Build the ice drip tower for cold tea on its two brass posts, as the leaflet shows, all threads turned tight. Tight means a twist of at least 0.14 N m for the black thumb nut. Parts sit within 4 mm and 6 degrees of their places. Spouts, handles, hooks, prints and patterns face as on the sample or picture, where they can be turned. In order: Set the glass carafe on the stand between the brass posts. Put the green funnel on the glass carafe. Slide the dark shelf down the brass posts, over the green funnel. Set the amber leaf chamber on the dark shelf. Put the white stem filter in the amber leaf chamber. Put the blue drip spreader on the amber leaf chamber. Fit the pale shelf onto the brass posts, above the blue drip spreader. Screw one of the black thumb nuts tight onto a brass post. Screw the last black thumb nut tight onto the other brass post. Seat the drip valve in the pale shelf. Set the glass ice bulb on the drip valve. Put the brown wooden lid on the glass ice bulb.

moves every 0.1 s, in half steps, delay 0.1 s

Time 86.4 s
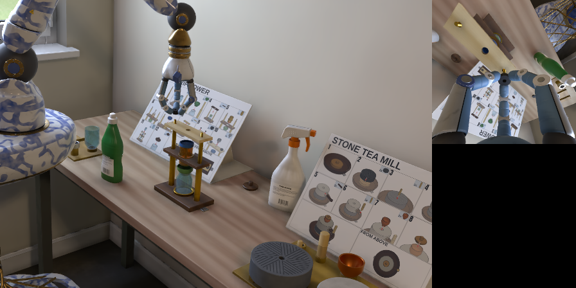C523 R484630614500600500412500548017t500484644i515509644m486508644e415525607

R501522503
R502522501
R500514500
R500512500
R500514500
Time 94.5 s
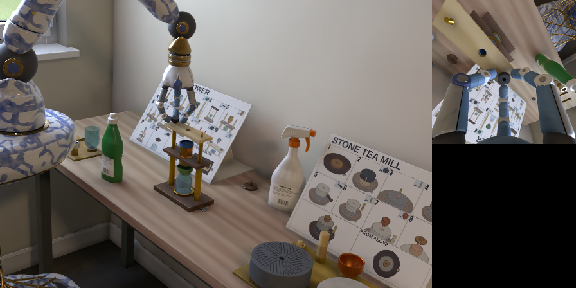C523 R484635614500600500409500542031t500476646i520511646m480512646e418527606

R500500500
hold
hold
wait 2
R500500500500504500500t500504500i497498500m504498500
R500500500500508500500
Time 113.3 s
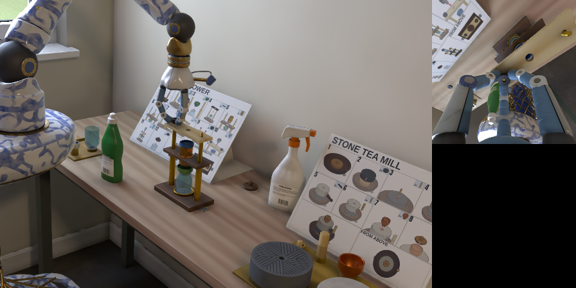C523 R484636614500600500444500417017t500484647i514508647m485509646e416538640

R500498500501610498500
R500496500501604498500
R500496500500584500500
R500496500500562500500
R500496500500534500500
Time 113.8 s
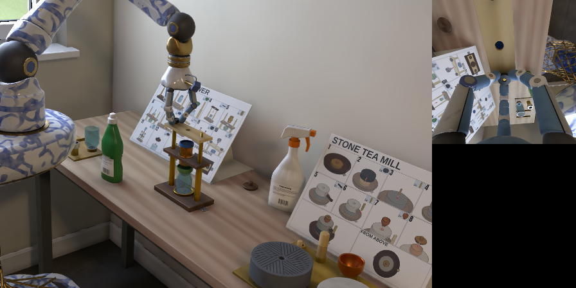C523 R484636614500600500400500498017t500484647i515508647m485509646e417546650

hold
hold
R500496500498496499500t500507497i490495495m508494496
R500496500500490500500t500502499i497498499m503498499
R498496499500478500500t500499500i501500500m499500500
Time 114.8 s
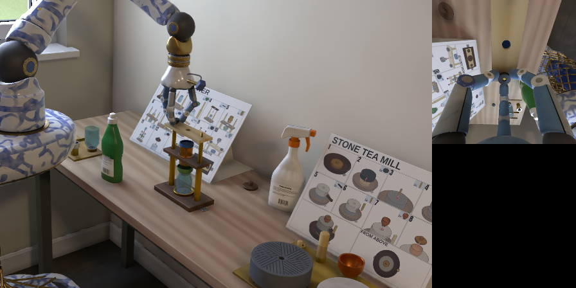C523 R484636615500600500404500473022t500481647i517510648m484510647e416542646

R500500500501392503500i503502499
R500500500500394500500
R498500499500392500500
R498498499501392503500
R500498500501390503500e501482466
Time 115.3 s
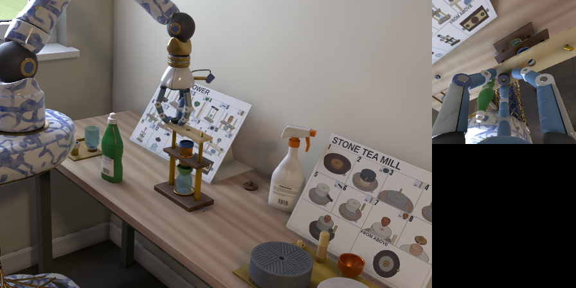C523 R484636614500600500482500402032t500476647i521512646m480512647e416535635

R502500501500392500500i500499500
R500502500500392500500
R500500500501392503500
R500498500501392503500
R500500500499392502500
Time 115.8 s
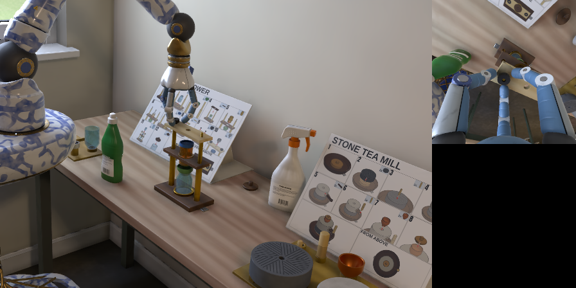C523 R484636614500600500574500433032t500476646i521512646m480512647e416531626

R500500500500392500500
R500500500502392501500
R500500500501390503500
R500500500499392502500e502498484
R500500500499392502500
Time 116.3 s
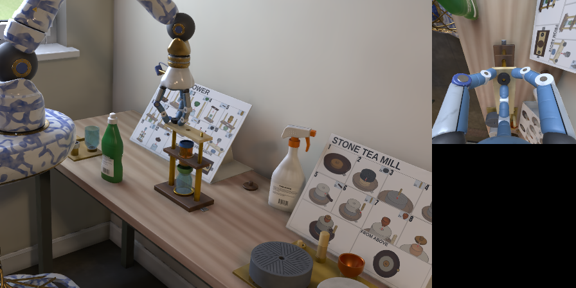C523 R484636614500600500596500528032t500476646i521512646m480512647e417529618

R498500499501392503500
R500500500502392501500
R500500500500392500500
R500500500500392500500
R500500500499392502500
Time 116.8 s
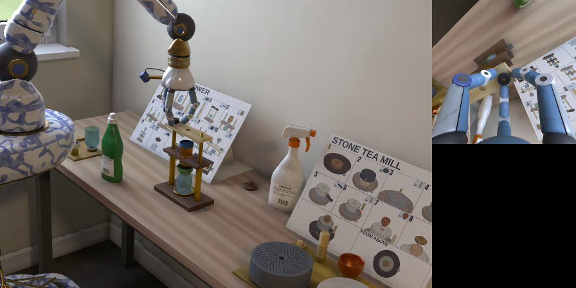C523 R484636614500600500527500596032t500476646i521512646m480512647e417528613

R500498500499392502500
R500498500502390501500
R500500500502392501500
R500500500500396500500
R500500500500414500500e502500494
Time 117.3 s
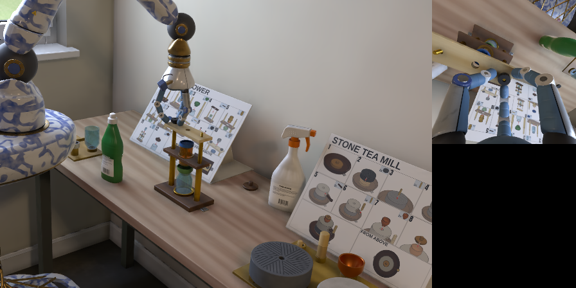C523 R484636614500600500432500573032t500476646i521512646m480512647e418527607

R500500500500438500500
R499500502500466500500
hold
hold
R500500500500502500500t500502500i498500500m502498500
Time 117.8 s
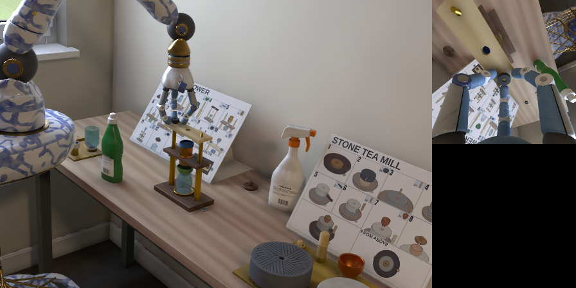C523 R484636614500600500406500533032t500476646i521512646m480512647e418527606

R500500500500508500500t500505500i496498500m504497500
R500500500500522500500m504497500
R500500500500540500500t500505500i496498500m500500499
R501500498500568500500t500505500i496498500m499500499
R501500498500590500500t500499500i496498500
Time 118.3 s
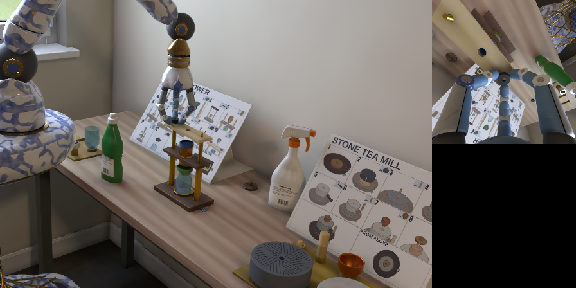C523 R484636615500600500412500548024t500481647i517510646m482512647e418527607

R500500500500602500500t500501500i500501500m500499500
R500500500500604500500t500504498i496499498m505497498
R500500500498606499500t500508497i492496496m509495497
R500498500498604499500t500509496i489494494m511494495
R499498502501604498500m508495496
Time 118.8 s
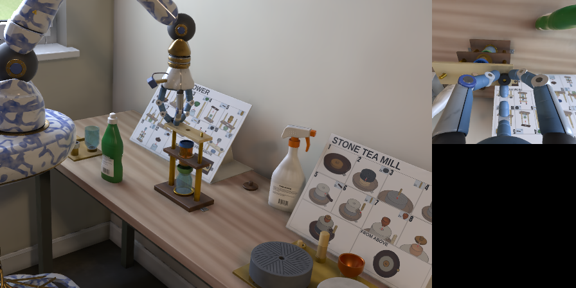C523 R484636614500600500476500597020t500483646i516509646m483510646e418528611

R499498502501604498500t500508496
R500498500500606500500i490495495
R502498501500604500500
R502498501498606499500
R500498500499604497500e496504528
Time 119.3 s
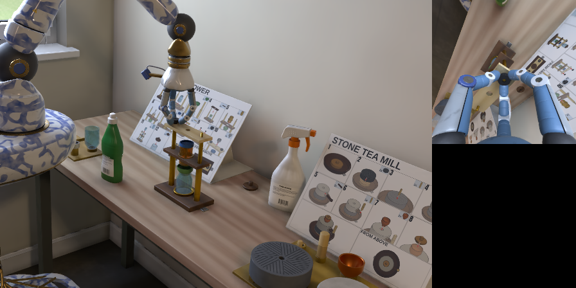C523 R484636614500600500567500574018t500484646i515508646m485508645e417528616

R500496500499604497500
R500496500501606498500
R502498501501604498500
R502496501500604500500
R500496500500606500500
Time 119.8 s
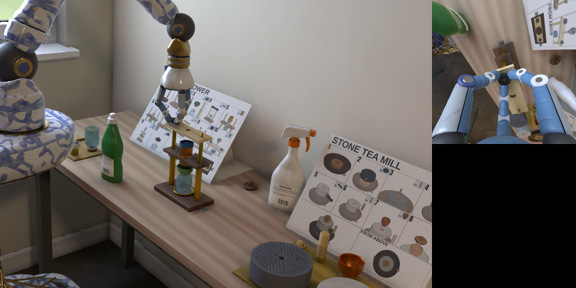C523 R484636614500600500597500476018t500484646i515508646m485508645e416530622

R501496498499602497500
R500496500499584497500
R500496500500560500500
R501496498500534500500
hold
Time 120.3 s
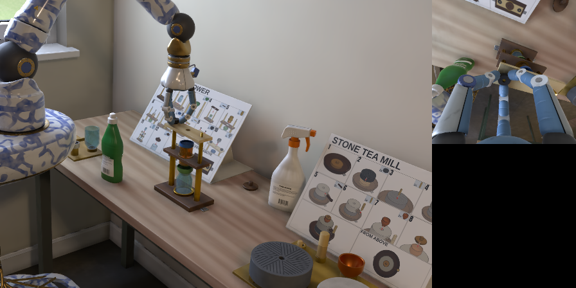C523 R484637615500600500552500414018t500484646i515508646m485508645e416532629

hold
R501496498500496500500t500506497i493496497m506497497
R500496500500490500500t500502499i498499499m502499499
R500496500500478500500t500499500i501500500m499500500
R500496500500462500500t500499500i501501500m499501500
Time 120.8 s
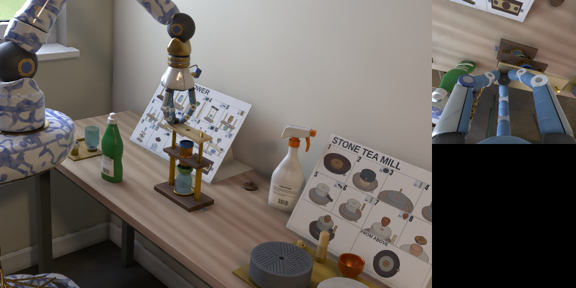C523 R484636614500600500546500411018t500483646i515508646m484508645e416532629

R500498500500432500500t500498500i502501500m499502500e499494485
R500500500499406502500t500498500i502501500m498502500
R499500502499394502500t500497500i503501500
R500500500501392503500t500497500i502501500m498501500
R498500499501390503500t500497500i502502500m499501501
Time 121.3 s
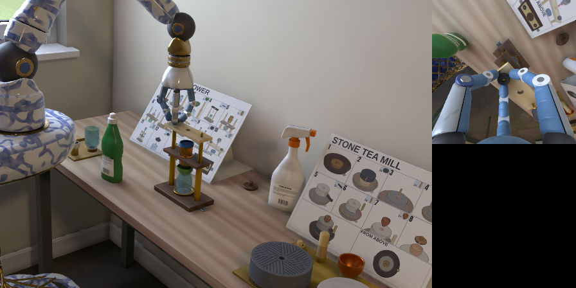C523 R484636615500600499591500460025t500480646i518510646m482510645e416530624

R500500500502392501500m499501501
R500500500502392501500i501501500m499501501
R500500500499390502500t500499500
R500500500499392502500
R500500500500394500500e501498485
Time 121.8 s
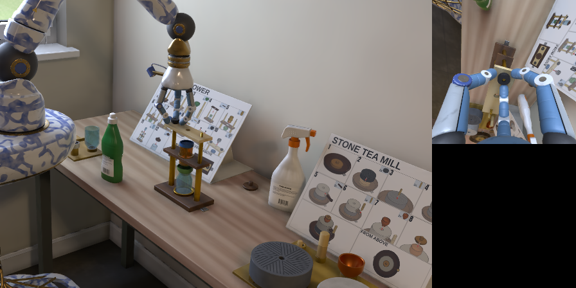C523 R484636614500600500582500557030t500477646i520511646m480511646e417528616

R500500500502412501500
R499500502500436500500i501501500
R500500500500466500500
hold
hold
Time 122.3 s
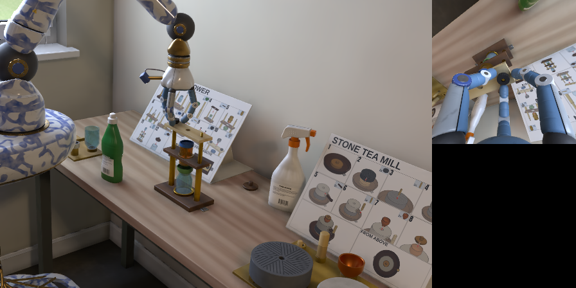C523 R484636615500600500527500596031t500476646i520512646m480511647e417528613

Rt500503500i498499500m502499500
Rt500505500i497498500m504498500
Ri497498500
Rt500505500i497498500m504498500
Rt500502500i497498500m504497500
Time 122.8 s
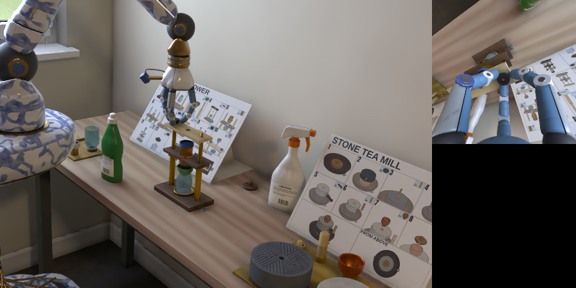C523 R484636615500600500526500597024t500480647i518511646m483510647e417528613

Rt500499500i497498500m504497500
Ri496498501m500500499
Ri496498500m500500499
Rt500504498i496498498m506497497
Rt500511496i490494494m514492494
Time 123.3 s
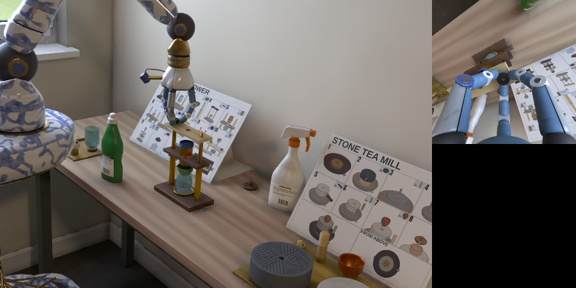C523 R484636615500600500526500597021t500480647i515509647m484509647e417528613

R501500498500504500500i489494494
R501498498500522500500t500511495i487493492m515491492
R500498500500548500500t500513494i485491491m517489490
R500498500500576500500i484490490m517488489
R498498499500594500500t500514493i482491489m518486488
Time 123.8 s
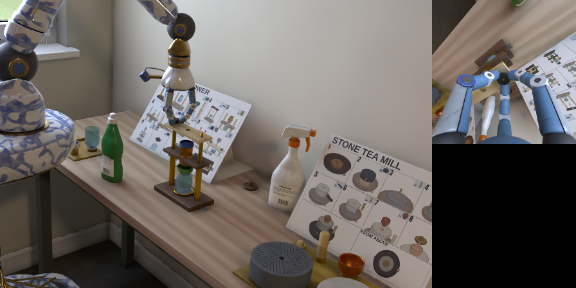C523 R484636615500600500549500587017t500482646i514507646m487510646e417528614

R498498499498606499500
R498498499498606499500t500516492i480490488m520484486
R498498499501608498500t500518491i478488486m522483484
R498498499501606498500t500519490i478488485m523482483
R498496499500608500500e496508530
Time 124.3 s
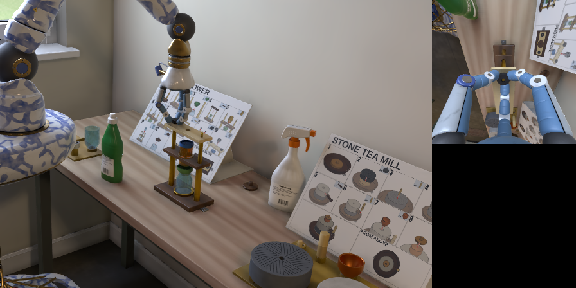C523 R484636614500600500600500508016t500483646i513508646m488510646e417529619

R497496501500606500500
R497496501501608498500
R497496501501608498500
R497496501500608500500
R499496502498604499500m522481482
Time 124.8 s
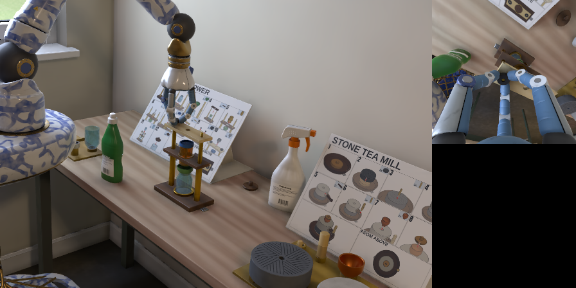C523 R484636614500600500560500420016t500483646i513508646m488510646e416531626

R499496502499586497500
R499496502501564498500
R499496502500536500500
hold
hold
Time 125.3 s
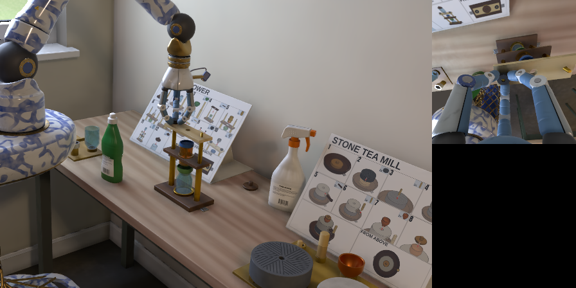C523 R484637614500600500505500400016t500483646i513508646m488510646e416534633

R499496502501502498500i478489485m522480482
R499496502501506498500
R499496502500520500500
R499496504500536500500
R499494504500562500500e498514529
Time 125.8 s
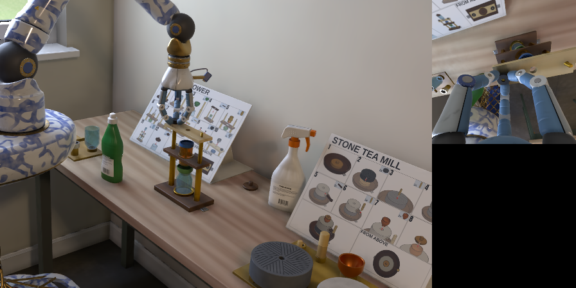C523 R484637614500600500493500400016t500483646i513508646m487509646e416534633

R499494502501586498500
R501496503501596498500
R501494503501598498500
R501494503498598499500t501518490i478489486m522479481
R501494503499594497500
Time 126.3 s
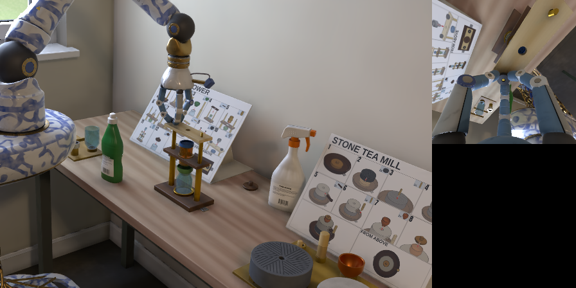C523 R484637614500600500422500437016t500483646i513508646m487509646e416539642

R501494503501580498500
R501494503501562498500
R502494501500534500500
R502494501500512500500
hold
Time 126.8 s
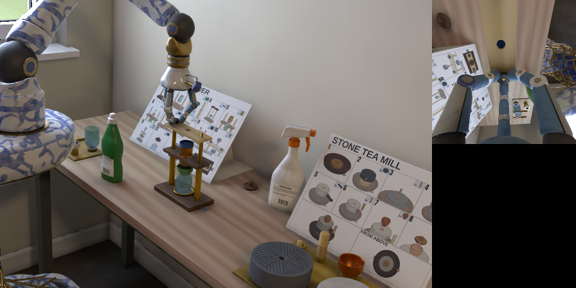C523 R484637614500600500401500487016t500483646i514508646m487508646e416544649

hold
R502494501500494500500t501514493i482492489m518486487
R502494501500488500500t500505498i494497497m506495496
R503494499500478500500t500499500i501500500m499500500
R503494499500462500500t500499500i501500500m499500500
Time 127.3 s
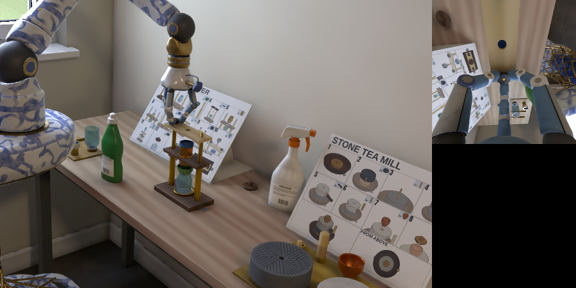C523 R484637614499600500402499482018t500482646i515508646m486509647e416544648

R501496498500436500500t500498500i501500500m499500500
R500498500500414500500t500498499i501500499m499500499e497476473
R500500500500402500500t500495500i504502500m496502499
R500500500499400502500t500497500m495503499
R500500500501402503500t500498501i504502500m496502500
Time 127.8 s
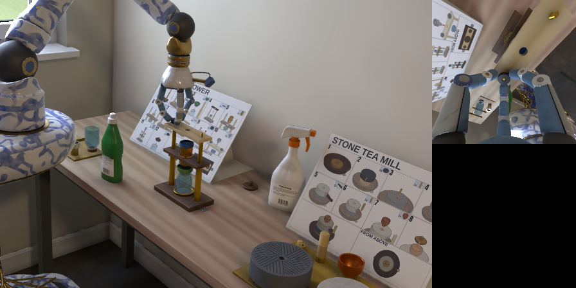C523 R484636614500600500437500423026t500478646i518510646m482510646e416539642

R500500500501404503500
R501500498500420500500t500499500i501501500
R500498500500440500500
R498500499500466500500
R500500500
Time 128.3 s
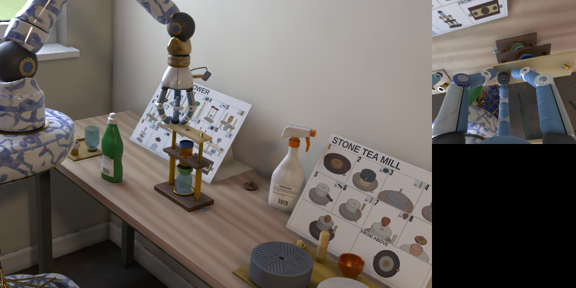C523 R484636614500600500504500400031t500476646i521512646m479512646e416534633

hold
hold
Rt500502500i498499500m502499500
Rt500504500i496498500m504498500
Ri496498500
Rt500504500i496498500m504498500
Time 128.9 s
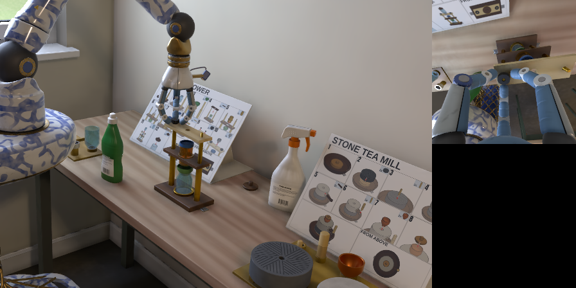C523 R484636614500600500506500400026t500479646i519511647m482511646e416533633

Rt500504500i496498500m504498500
Rt500504500i496498500m504498500
Rt500499500i496497500m502499500
Rt500503499i495497498m505497498
Rt500511495i486492492m514492492
Rt500515493i483490489m518490489
R500500500500502500500
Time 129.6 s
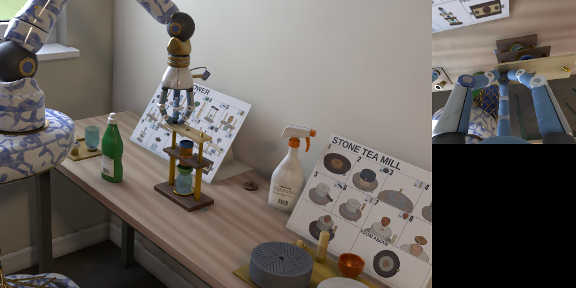C523 R484636614500600500506500400017t500483646i514508647m485508646e416533633

R500498500500522500500
R500498500500548500500
R500498500500576500500e499518532
R500498500501596498500i482493490m515488491
R500498500501606498500
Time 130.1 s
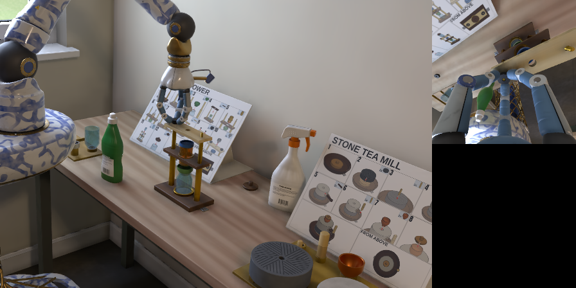C523 R484636614500600500464500407017t500483646i515506646m487510646e416535636

R500498500501604498500t500515493i479493488m515485489
R500498500498586499500t500514493i479494489m513485490
R500498500500562500500t500512494i480498490m511483491
R500498500500534500500t500514493i477498489m512480489
R500496500500512500500t500516491i474498486m514477486
